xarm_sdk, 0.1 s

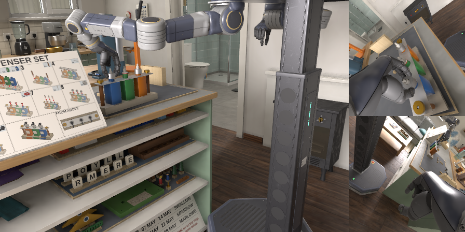R 270 -438 1094, 0 0 -100, -4 100 0, 18, tips 15 24 124, 15 70 126, 7 43 74, -10 40 66, -21 39 59. L 447 482 1039, -1 -1 -100, -15 99 -1, 25, tips 15 -27 124, 24 -67 125, 7 -67 125, -10 -43 56, -22 -42 51. Base. Camera -574 1143 1247, 67 -67 -32, -71 -70 -3
right.set_servo_cartesian([269.6, -437.7, 1094.2, 179.9, -0.1, -177.7])
right.set_gripper_position(160)
right.move_thumb(15.0, 23.9, 124.0)
right.move_index(14.9, 70.5, 125.6)
right.move_middle(6.5, 43.4, 74.5)
right.move_ring(-9.7, 39.9, 66.0)
right.move_little(-21.1, 39.4, 59.4)
left.set_servo_cartesian([446.6, 481.6, 1039.1, -179.6, -0.4, -171.3])
left.set_gripper_position(222)
left.move_thumb(15.0, -26.6, 124.0)
left.move_index(23.9, -66.7, 125.1)
left.move_middle(6.6, -66.8, 124.8)
left.move_ring(-10.1, -43.2, 55.7)
left.move_little(-21.8, -41.9, 50.8)
base.move(0.0, 0.0, 0.0)

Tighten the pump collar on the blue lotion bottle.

right.set_servo_cartesian([269.9, -437.9, 1094.1, 179.9, -0.1, -177.7])
right.set_gripper_position(159)
right.move_index(14.9, 70.9, 126.0)
right.move_middle(6.5, 43.4, 74.6)
right.move_ring(-9.8, 39.9, 65.9)
right.move_little(-20.9, 39.4, 59.4)
left.set_servo_cartesian([446.6, 481.6, 1038.5, -179.9, 0.0, -164.8])
left.set_gripper_position(98)
left.move_thumb(15.0, -28.6, 123.5)
left.move_index(23.5, -65.7, 124.6)
left.move_middle(6.6, -65.8, 124.3)
left.move_ring(-10.4, -42.7, 55.9)
left.move_little(-21.5, -41.9, 50.8)
base.move(-0.1, 0.0, 0.0)
